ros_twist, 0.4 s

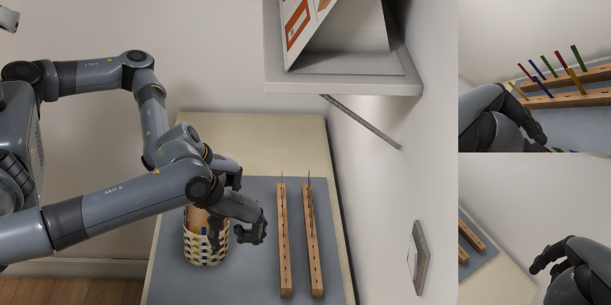R 517 -373 305, 0 0 -100, 100 0 0, 45, tips 17 5 123, 27 88 125, 6 44 74, -13 40 67. L 559 -8 137, 5 -2 -100, -89 -45 -4, 0, tips 16 -40 123, 24 -52 125, 6 -45 63, -14 -42 57. Base. Camera 332 -1339 1134, 14 83 -54, 99 -17 0

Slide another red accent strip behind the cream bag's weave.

right_twist: {linear: {x: 0.000, y: 0.000, z: 0.000}, angular: {x: 0.00, y: 0.00, z: 0.00}}
right_gripper: {position: 0.045}
right_thumb: {thumb_x: 0.000, thumb_y: 0.000, thumb_z: 0.000}
right_index: {index_x: 0.000, index_y: 0.000, index_z: 0.000}
right_middle: {middle_x: 0.000, middle_y: 0.000, middle_z: 0.000}
right_ring: {ring_x: 0.000, ring_y: 0.000, ring_z: 0.000}
left_twist: {linear: {x: 0.000, y: 0.000, z: -0.017}, angular: {x: 0.01, y: 0.00, z: 0.00}}
left_gripper: {position: 0.003}
left_thumb: {thumb_x: 0.001, thumb_y: 0.021, thumb_z: 0.001}
left_index: {index_x: 0.003, index_y: -0.019, index_z: 0.000}
left_middle: {middle_x: 0.000, middle_y: 0.001, middle_z: 0.010}
left_ring: {ring_x: 0.000, ring_y: 0.003, ring_z: 0.009}
cmd_vel: {linear: {x: 0.000, y: 0.000}, angular: {z: 0.000}}
